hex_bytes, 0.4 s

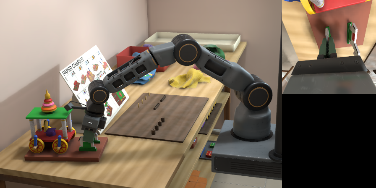R -230 743 1562, -27 96 3, 13 0 99, 4. Base. Camera 815, -2 35 94, 100 5 0

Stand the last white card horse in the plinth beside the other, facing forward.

7F37FF82D800800800D78800800800
